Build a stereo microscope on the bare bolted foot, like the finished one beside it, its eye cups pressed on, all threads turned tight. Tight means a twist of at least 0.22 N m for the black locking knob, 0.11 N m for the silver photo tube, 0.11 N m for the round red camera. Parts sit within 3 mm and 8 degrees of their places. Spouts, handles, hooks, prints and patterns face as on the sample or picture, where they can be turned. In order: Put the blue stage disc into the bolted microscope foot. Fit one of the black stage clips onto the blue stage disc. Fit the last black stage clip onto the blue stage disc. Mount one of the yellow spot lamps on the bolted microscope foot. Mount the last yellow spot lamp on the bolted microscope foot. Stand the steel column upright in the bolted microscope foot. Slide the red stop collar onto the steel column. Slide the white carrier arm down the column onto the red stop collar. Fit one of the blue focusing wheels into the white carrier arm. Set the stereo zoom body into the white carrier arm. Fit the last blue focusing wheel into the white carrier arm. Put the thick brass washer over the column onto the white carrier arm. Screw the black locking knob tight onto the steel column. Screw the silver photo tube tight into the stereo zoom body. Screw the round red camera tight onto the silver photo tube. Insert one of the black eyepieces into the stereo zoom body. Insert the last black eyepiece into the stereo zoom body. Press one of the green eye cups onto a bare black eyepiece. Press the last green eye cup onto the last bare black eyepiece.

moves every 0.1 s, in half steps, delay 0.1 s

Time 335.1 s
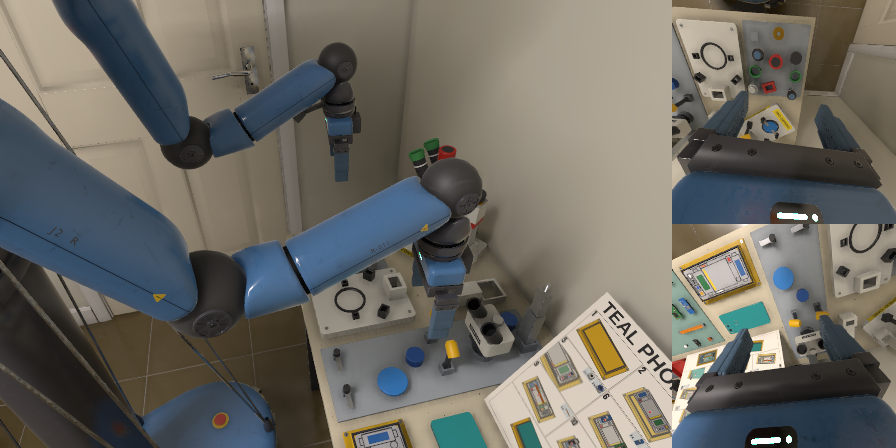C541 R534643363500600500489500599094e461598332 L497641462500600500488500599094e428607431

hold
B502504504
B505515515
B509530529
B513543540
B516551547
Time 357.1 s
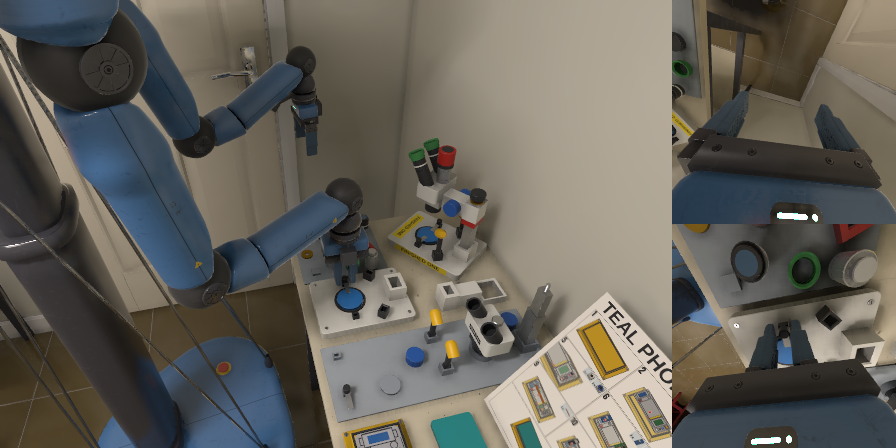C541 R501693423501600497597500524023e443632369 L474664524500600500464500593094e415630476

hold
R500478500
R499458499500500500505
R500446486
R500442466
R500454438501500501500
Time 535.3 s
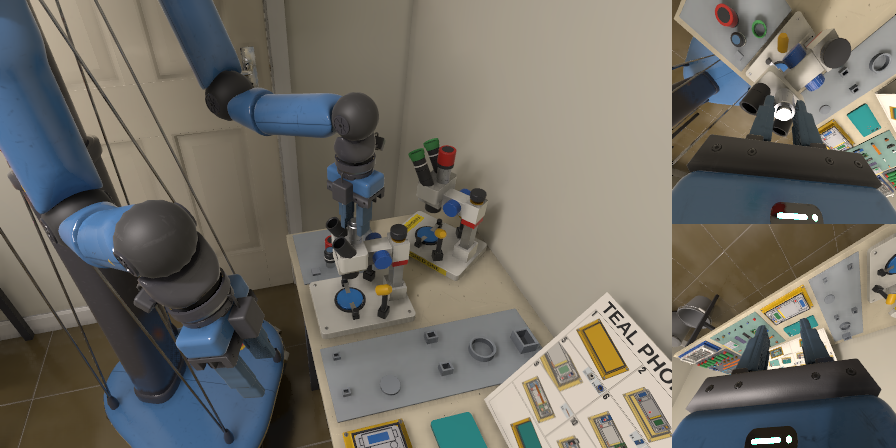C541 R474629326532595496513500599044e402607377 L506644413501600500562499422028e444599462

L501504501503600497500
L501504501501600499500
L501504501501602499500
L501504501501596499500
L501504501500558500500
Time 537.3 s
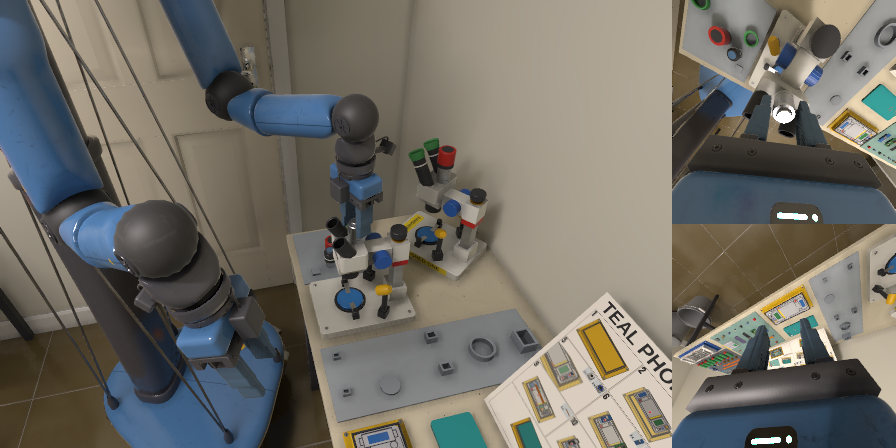C541 R474629326532595496513500599044e402607377 L506645413502600499574498433036e443599463

L500500500499392501500
L499500501499392501500
L500498500497392500500
L500500500497392500500
L500500500499392501500
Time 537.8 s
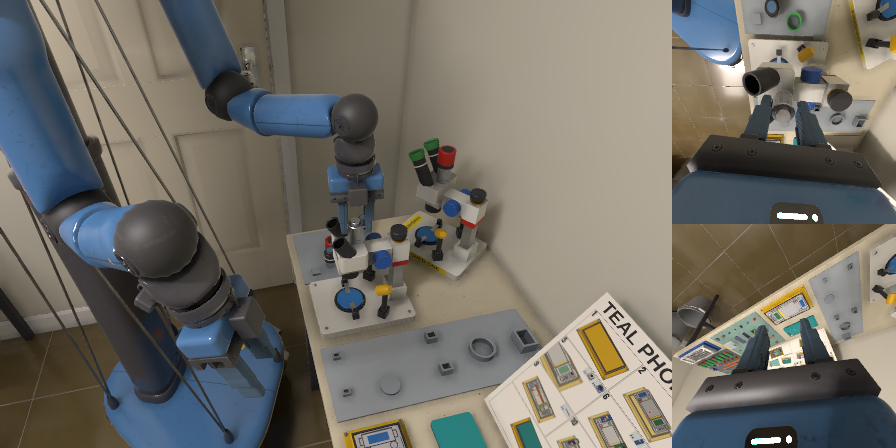C541 R474629326532595496513500599044e402607377 L506645413503600499598498520036e443599463

L499500501499390501500
L500498500497390500500
L499500499497392500500
L500500500497392500500
L500500500497392500500
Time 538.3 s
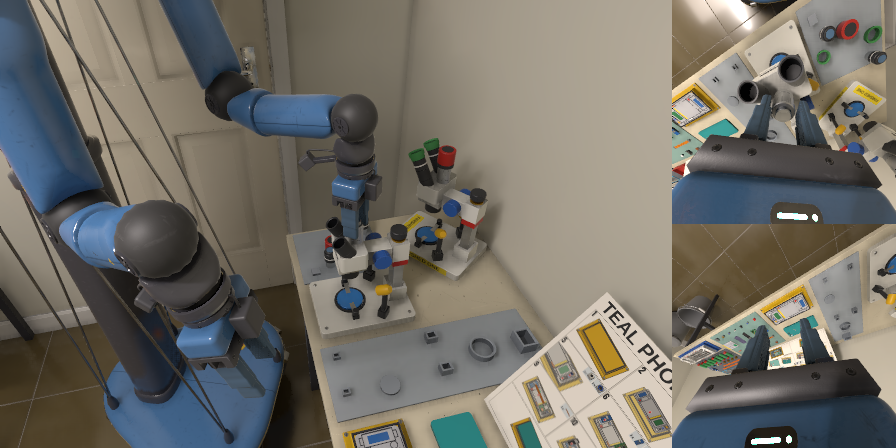C541 R474629326532595496513500599044e402607377 L506645413503600500522500597036e443599462

L500500500497392500500
L499500501499390501500
L499500501499390501500
L500498500497392500500
L500498500497392500500
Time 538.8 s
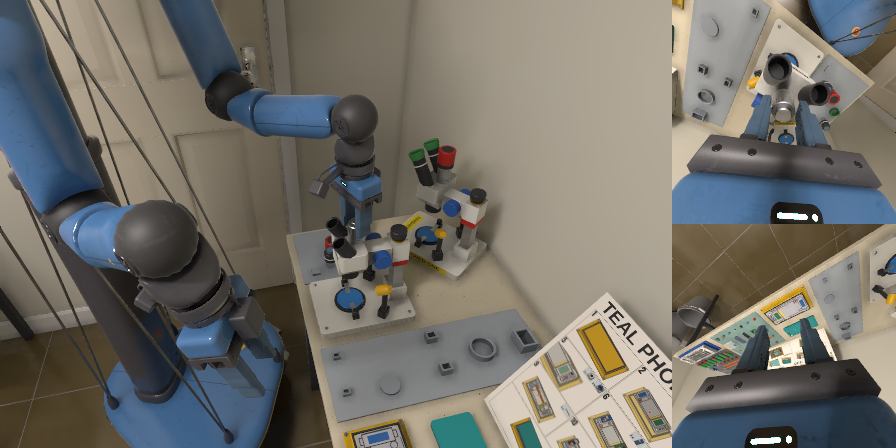C541 R474629326532595496513500599044e402607377 L506645413502600500427502568036e443599462

L500500500497392500500
L500500500497390500500
L500500500497390500500
L500500500497392500500
L500498500497392500500
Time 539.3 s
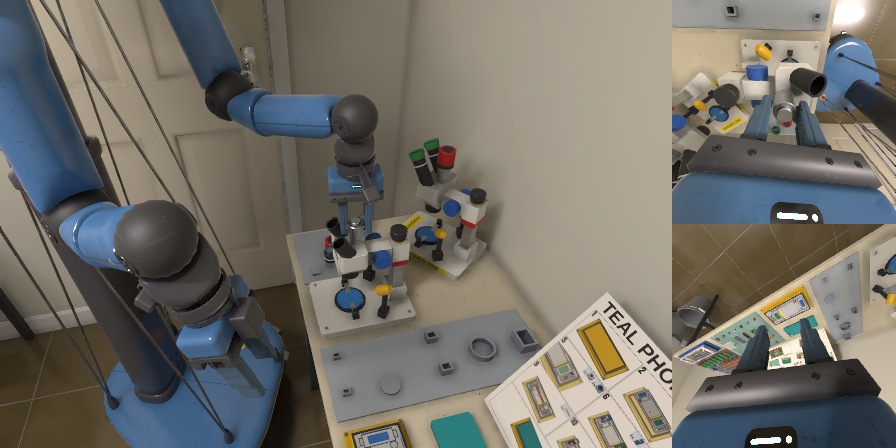C541 R474629326532595496513500599044e402607377 L506645413502600500402502482036e443599462

L500498500499416501500
L500500500500460500500
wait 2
L499498501500500500464
hold
L500500500
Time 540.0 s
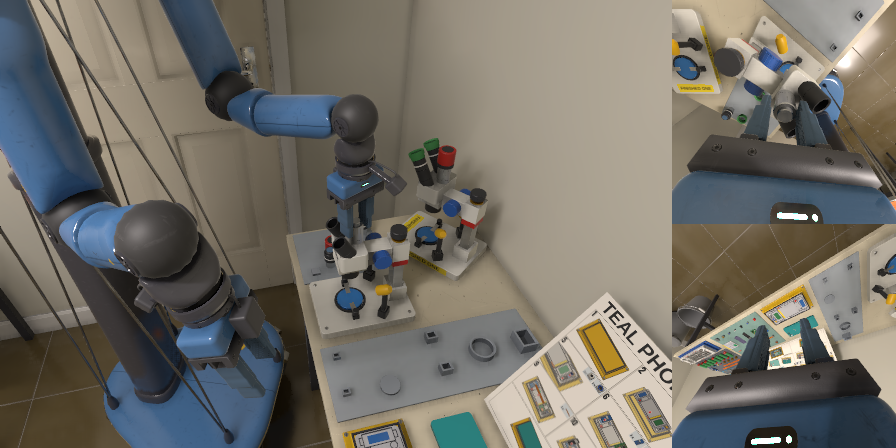C541 R474629326532595496513500599044e402607377 L506645413502600500422502438036e443599462

hold
hold
hold
L500500500500524500500
L500500500500566500500
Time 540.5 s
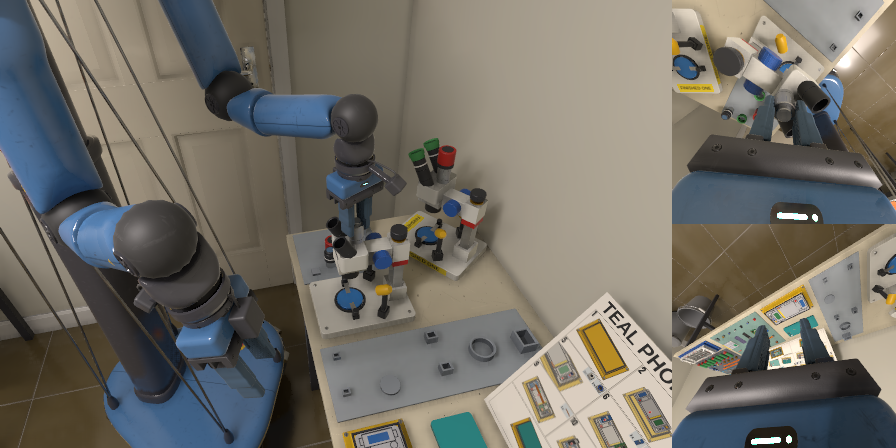C541 R474629326532595496513500599044e402607377 L506645413502600500420502440028e443599462

L500500500503592500500
L500500500503600500500
L500500500501602501500
L500500500503602500500
L500500500503602500500
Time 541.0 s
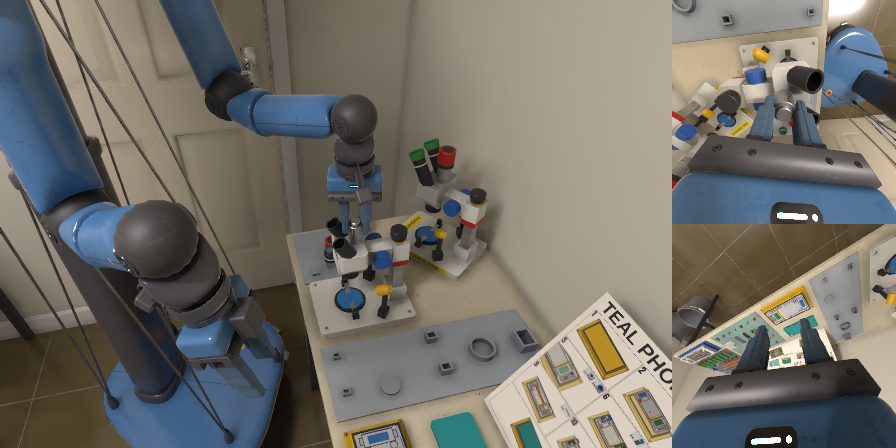C541 R474629326532595496513500599044e402607377 L506645413503600500403503523028e443599462

L500500503503602500500
L500500503503602500500
L499500501503602500500
L500500500501600499500
L500500500501602499500
